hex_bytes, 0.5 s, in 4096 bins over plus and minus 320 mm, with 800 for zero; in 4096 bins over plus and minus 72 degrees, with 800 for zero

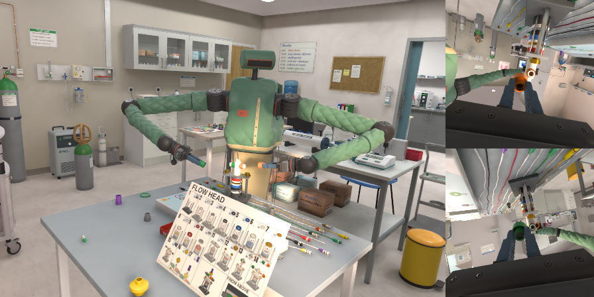R -99 464 1601, 88 37 -29, 31 1 95, 19. L 237 451 1558, -91 17 37, -38 -3 -92, 20. Base. Camera 642, 1 23 97, 100 -5 0

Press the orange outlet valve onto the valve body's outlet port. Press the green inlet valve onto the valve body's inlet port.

79289390680464480AE678308A687E7AD7317D6E6C800800800
